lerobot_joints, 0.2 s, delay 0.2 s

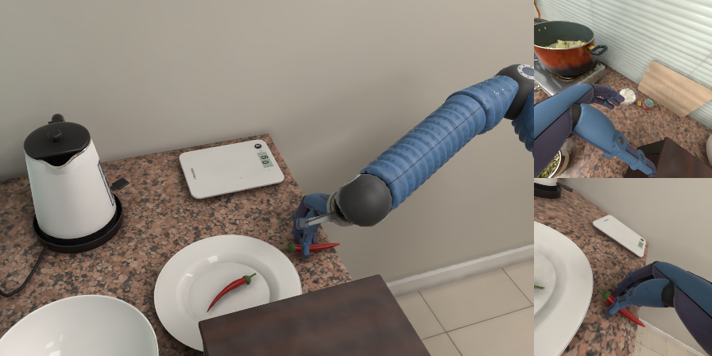R joints 46 102 -35 125 62 -98 124, 507 -683 20, 20 -3 -98, -7 -100 1, 15, tips 15 25 144, 23 55 143, 6 55 142, -11 52 137. L joints 117 29 -77 109 -111 96 -28, 723 -52 289, 45 -60 -66, -57 -76 30, 116, tips 15 27 139, 23 -111 142, 6 -111 142, -11 -111 137. Torso joints 237. Camera 831 -22 817, -26 -72 -65, -95 32 3
{"right_j1.pos": 45.9, "right_j2.pos": 102.3, "right_j3.pos": -35.4, "right_j4.pos": 124.7, "right_j5.pos": 61.6, "right_j6.pos": -97.5, "right_j7.pos": 123.7, "right_grip.pos": 13, "right_thumb_x.pos": 15.1, "right_thumb_y.pos": 24.8, "right_thumb_z.pos": 144.4, "right_index_x.pos": 22.9, "right_index_y.pos": 55.1, "right_index_z.pos": 142.6, "right_middle_x.pos": 6.1, "right_middle_y.pos": 54.7, "right_middle_z.pos": 142.0, "right_ring_x.pos": -10.7, "right_ring_y.pos": 52.0, "right_ring_z.pos": 137.4, "left_j1.pos": 117.2, "left_j2.pos": 28.5, "left_j3.pos": -77.2, "left_j4.pos": 109.0, "left_j5.pos": -111.3, "left_j6.pos": 95.6, "left_j7.pos": -27.6, "left_grip.pos": 100, "left_thumb_x.pos": 15.1, "left_thumb_y.pos": 26.8, "left_thumb_z.pos": 138.8, "left_index_x.pos": 23.1, "left_index_y.pos": -110.9, "left_index_z.pos": 142.2, "left_middle_x.pos": 6.0, "left_middle_y.pos": -110.8, "left_middle_z.pos": 142.1, "left_ring_x.pos": -10.6, "left_ring_y.pos": -111.5, "left_ring_z.pos": 137.5, "t1.pos": 237.1}

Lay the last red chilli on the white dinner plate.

{"right_j1.pos": 47.2, "right_j2.pos": 101.2, "right_j3.pos": -30.3, "right_j4.pos": 123.0, "right_j5.pos": 63.3, "right_j6.pos": -100.5, "right_j7.pos": 117.8, "right_grip.pos": 0, "right_thumb_x.pos": 14.1, "right_thumb_y.pos": 31.8, "right_thumb_z.pos": 144.4, "right_index_x.pos": 21.8, "right_index_y.pos": 50.1, "right_index_z.pos": 140.6, "right_middle_x.pos": 6.1, "right_middle_y.pos": 53.2, "right_middle_z.pos": 141.4, "right_ring_x.pos": -10.5, "right_ring_y.pos": 50.6, "right_ring_z.pos": 137.2, "left_j1.pos": 117.2, "left_j2.pos": 28.5, "left_j3.pos": -77.2, "left_j4.pos": 109.0, "left_j5.pos": -111.3, "left_j6.pos": 95.6, "left_j7.pos": -27.6, "left_grip.pos": 100, "left_thumb_x.pos": 15.1, "left_thumb_y.pos": 26.8, "left_thumb_z.pos": 138.8, "left_index_x.pos": 23.1, "left_index_y.pos": -110.9, "left_index_z.pos": 142.2, "left_middle_x.pos": 6.0, "left_middle_y.pos": -110.8, "left_middle_z.pos": 142.1, "left_ring_x.pos": -10.6, "left_ring_y.pos": -111.5, "left_ring_z.pos": 137.5, "t1.pos": 237.2}
